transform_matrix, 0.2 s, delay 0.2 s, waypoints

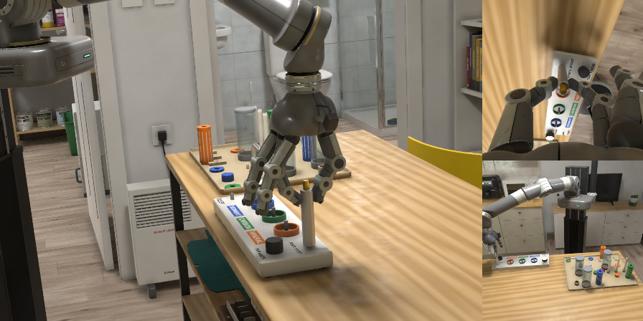R 728 -314 131, -2 -2 -100, -83 -55 3, 15, tips 0 -20 176, 30 94 176, 0 18 178, -30 95 176. Base. Camera 951 -1618 534, -24 94 -25, 97 23 -7
matrix: 0.554 -0.833 -0.022 0.728 -0.833 -0.553 -0.016 -0.314 0.001 0.027 -1.000 0.131; gripper: 0.015; thumb: 0.000 -0.020 0.176; index: 0.030 0.094 0.176; middle: 0.000 0.018 0.178; ring: -0.030 0.095 0.176
base: 0.000 0.000 0.000

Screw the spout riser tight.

matrix: 0.065 -0.998 -0.027 0.728 -0.998 -0.065 -0.004 -0.315 0.002 0.027 -1.000 0.131; thumb: 0.000 -0.021 0.176; middle: 0.000 0.020 0.178; ring: -0.030 0.096 0.176
base: 0.000 0.000 -0.001
